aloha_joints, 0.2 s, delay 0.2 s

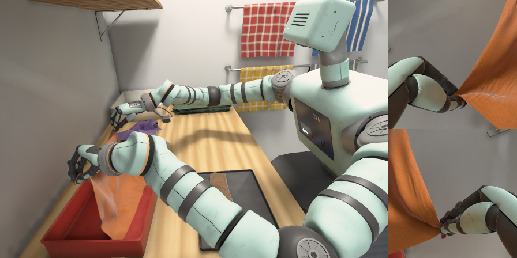R joints 81 47 -42 92 43 -63 45, 743 -112 962, 64 -5 -77, 69 49 54, 0, tips 13 35 106, 19 43 106, 3 38 105. L joints 79 51 -39 85 53 -47 27, 765 147 961, 64 -6 -77, -64 53 -56, 0, tips 11 -32 105, 14 -42 105, 3 -39 105. Torso joints 121. Base. Camera 520 573 1258, -4 -90 -43, -100 7 -5
[1.382, 0.887, -0.687, 1.488, 0.922, -0.823, 0.476, 0.00, 0.011, -0.032, 0.105, 0.014, -0.042, 0.105, 0.003, -0.039, 0.105, 1.416, 0.825, -0.741, 1.611, 0.745, -1.091, 0.786, 0.00, 0.013, 0.035, 0.106, 0.019, 0.043, 0.106, 0.003, 0.038, 0.105, 0.121, 0.000, 0.000, 0.000]

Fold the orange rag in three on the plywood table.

[1.384, 0.842, -0.707, 1.395, 0.897, -0.749, 0.419, 0.00, 0.014, -0.050, 0.099, 0.016, -0.031, 0.101, 0.004, -0.034, 0.103, 1.406, 0.792, -0.756, 1.526, 0.695, -1.005, 0.746, 0.00, 0.016, 0.068, 0.089, 0.015, 0.023, 0.095, 0.005, 0.030, 0.099, 0.121, 0.000, 0.000, 0.000]
